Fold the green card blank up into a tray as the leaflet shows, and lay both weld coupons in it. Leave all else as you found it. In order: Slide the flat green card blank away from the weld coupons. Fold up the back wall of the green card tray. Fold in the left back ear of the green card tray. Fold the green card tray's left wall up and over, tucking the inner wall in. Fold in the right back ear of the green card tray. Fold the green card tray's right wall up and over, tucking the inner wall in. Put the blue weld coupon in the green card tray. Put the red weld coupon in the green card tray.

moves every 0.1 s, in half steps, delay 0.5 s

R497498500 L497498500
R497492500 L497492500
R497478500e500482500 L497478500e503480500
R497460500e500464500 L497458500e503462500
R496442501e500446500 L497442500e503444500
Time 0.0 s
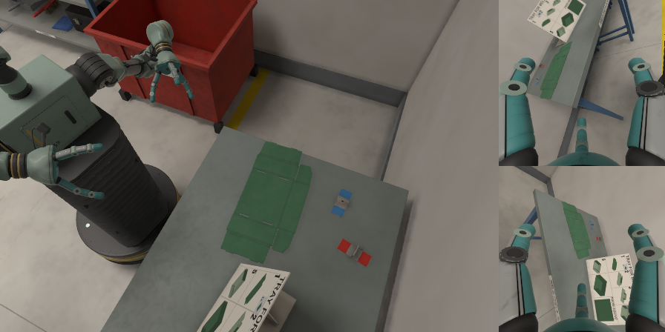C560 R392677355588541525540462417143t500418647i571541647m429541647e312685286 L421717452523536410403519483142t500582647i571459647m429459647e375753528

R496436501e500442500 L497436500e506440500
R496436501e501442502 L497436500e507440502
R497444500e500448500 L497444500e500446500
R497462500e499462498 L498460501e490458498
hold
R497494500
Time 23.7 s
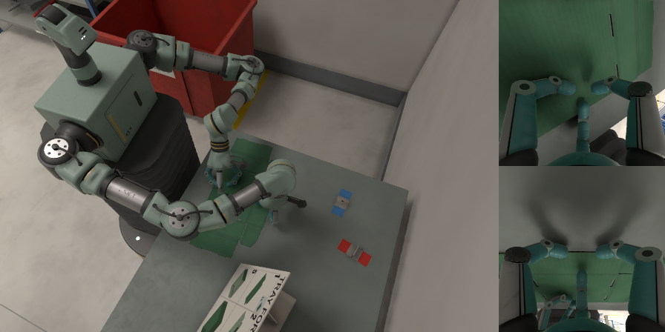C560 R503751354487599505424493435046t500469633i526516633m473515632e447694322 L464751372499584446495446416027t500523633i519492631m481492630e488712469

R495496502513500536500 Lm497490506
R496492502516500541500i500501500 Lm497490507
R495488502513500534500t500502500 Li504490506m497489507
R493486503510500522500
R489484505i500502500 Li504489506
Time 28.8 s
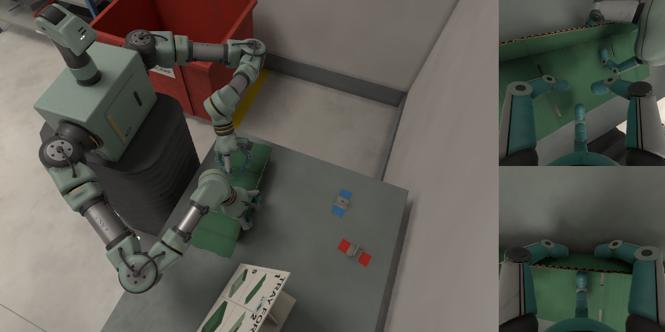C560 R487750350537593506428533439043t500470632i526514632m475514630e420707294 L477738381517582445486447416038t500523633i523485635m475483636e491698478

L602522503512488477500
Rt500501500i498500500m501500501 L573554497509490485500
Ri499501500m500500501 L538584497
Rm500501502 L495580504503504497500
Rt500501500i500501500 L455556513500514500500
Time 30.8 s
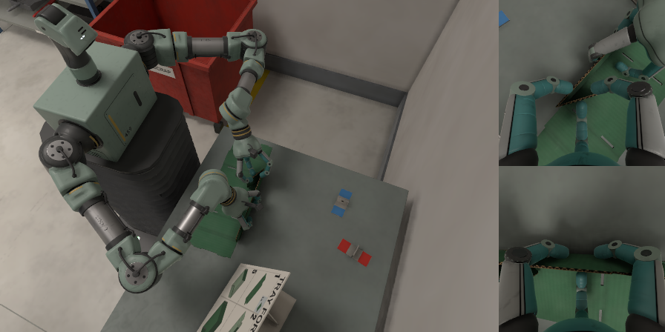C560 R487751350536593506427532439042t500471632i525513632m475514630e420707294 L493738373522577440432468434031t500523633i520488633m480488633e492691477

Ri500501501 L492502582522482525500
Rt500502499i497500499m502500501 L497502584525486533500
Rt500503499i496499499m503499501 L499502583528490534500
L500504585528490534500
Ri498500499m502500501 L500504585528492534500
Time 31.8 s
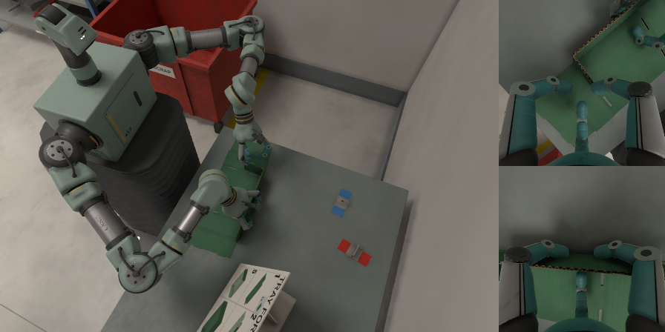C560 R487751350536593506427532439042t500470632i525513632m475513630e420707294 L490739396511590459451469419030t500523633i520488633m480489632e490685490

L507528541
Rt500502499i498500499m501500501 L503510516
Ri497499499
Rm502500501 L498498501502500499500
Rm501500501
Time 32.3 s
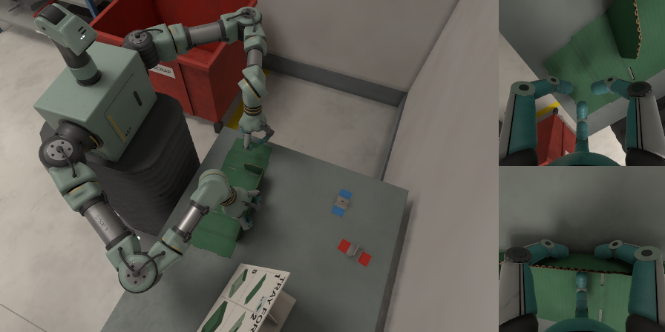C560 R487750350537593506427532439043t500470632i526514632m475514630e420707294 L491745414496598480463480409030t500523633i520488633m480489632e488683496

Rt500501500i499500500
Ri500501500m500501502 L499506498
Rt500500501m499501502 L500518500
L498524501
Ri500501500 L497520499
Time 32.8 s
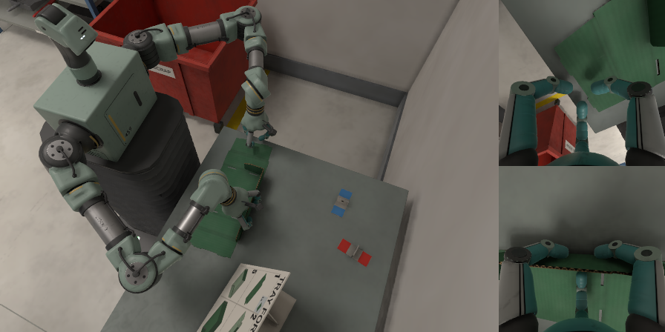C560 R487751350536593506427532439042t500470632i525514632m475514630e420707294 L492749420495599486466486407030t500523633i520488633m480489632e488683497

L496510495498500501500
L496504491495500502500
L496500491485500506500
Rt500500499 L498498495472500510500
L497496499463500514500
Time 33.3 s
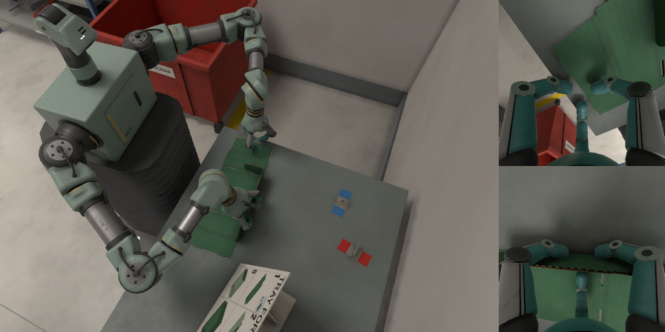C560 R487750350537593506427532439043t500470633i526514632m475514630e420707294 L492751420495599487466486407030t500523633i520488633m480489632e488684497

L498496501457500517500m499500501
Rm498501502 L498494501457500517500
L498490501457500517500
Rt500501500i498500500m500500502 L497484499460500513500i501501501m499501501
L498476495464500512500
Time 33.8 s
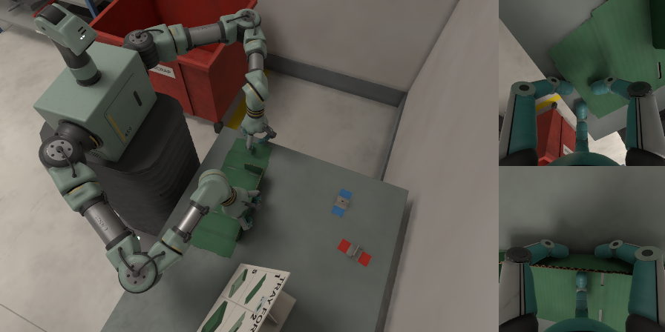C560 R487750350537593506428533439043t500470633i526514632m475514630e420707294 L491752418493598480466479408030t500523633i519488632m480488632e487687499

Ri499500500m499501502 L495470489472500510500m499502501
L492466482477500508500i501503501
Rt500499500 L490466476m499503501
Ri500501500 L487468471493500503500m499504501
L488476473i501504500
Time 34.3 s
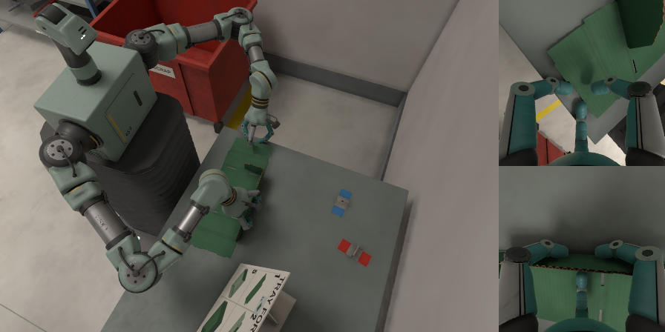C560 R487751350536593506427532439044t500470632i526514632m475514630e420707294 L491751418482586452471449419031t500523633i520487633m481487633e479694513

L490486478i501505500m499505500
Rt500501500i498500500m499500502 Lm499504501
Rt500503499i495498499m502498501
Ri495498498 Li502501502
Ri496498499 Li502500502m499500502
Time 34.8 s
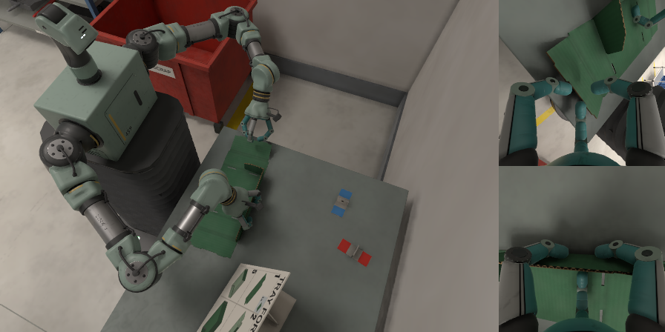C560 R487750351536593506427532439044t500470632i526514632m476515630e420707294 L490744416479577440474436427031t500523633i520487633m480487633e477695516

Rt500501499i498500499m501499501 Li502499502m499499502
Ri499500500m500500502 Li503498503m498498503
Ri500501500m499501502 L499510503505500498500t500506500i509494503m492494503
Rt500499500m498501502 L507520521516500493500i510494503m491494503
Ri500501500 L508536529526502491500i511494503m490494503e509480492
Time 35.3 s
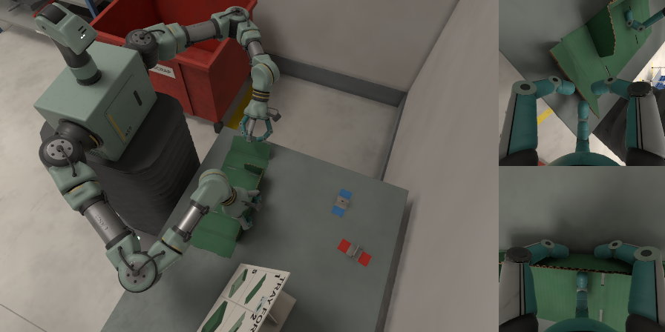C560 R487750350536593506427532439042t500470632i525514632m476514630e420707294 L490742414478577440474436428028t500523633i519491631m480491631e477695515

Ri500501500 L507546521530502489500t500502500i508496501m492496502
Rt500501500i499500500m499501502 L499540503519500494500i504498500m497498500
Rt500502500m500501502 L491522480502500499500i498501499m502501499
Ri498500499 L486494467483500505500i496502499m504502498
L483470462470500511500i495502499
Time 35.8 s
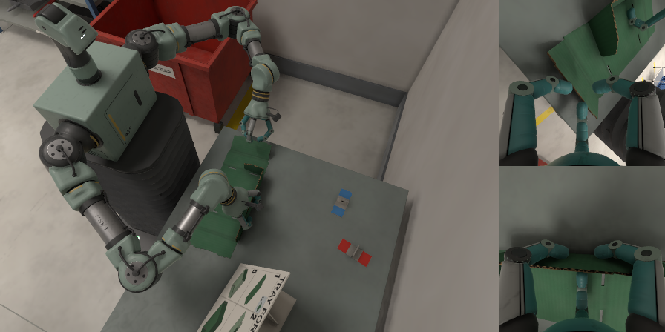C560 R487751350537593506427532439042t500470632i526514632m476514630e420707294 L490743416479579442473438426038t500527633i523487633m477487633e477695515

Ri499500500 L484444459460500513500
Rt500500499i500501500m499501502 L482422453457500517500
L479410442454500516500
Rm498501502 L473408429455500517500m501501500
Ri500501500 L468420416457500517500
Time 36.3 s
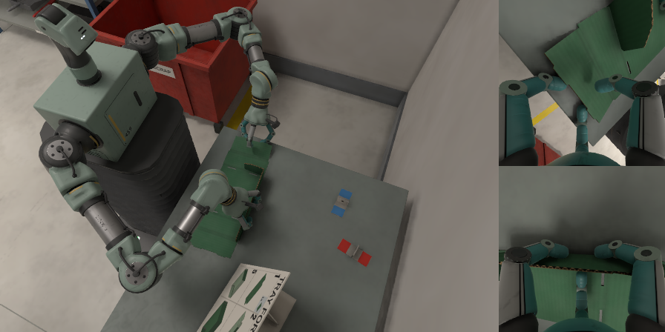C560 R487751350537593506427532439042t500470632i526514632m476513630e420707294 L490750416481584449471446421046t500529633i528484633m472484633e479694512

Rt500501500i499500500m499501502 L464436407461500515500
Ri498499500m500500502 L463458405470500511500
Rt500502500i497499499m501500501 L463480405
Ri498500499m500500501 L474506435
Rt500501500m499501502 L490530478i501501500
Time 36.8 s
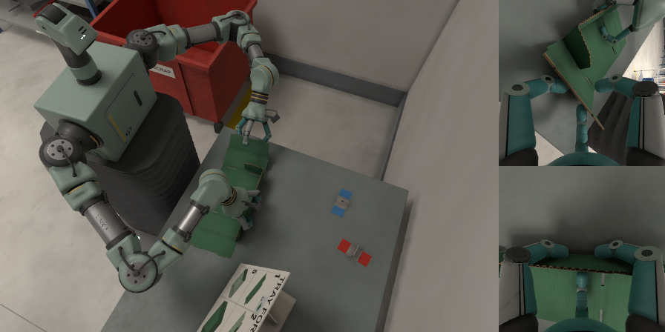C560 R487751350537593506427532439043t500470632i526514632m476514630e420707294 L486734405474563427478422441043t500529633i525484633m474485633e478698514

Ri500501500 L507548521
Rt500500499 L514560542
Rm499501502 L513562540502500499500m499498501
Rt500499500i500501500m498501502 L506560524505500498500i501498501
L501546508517500495500
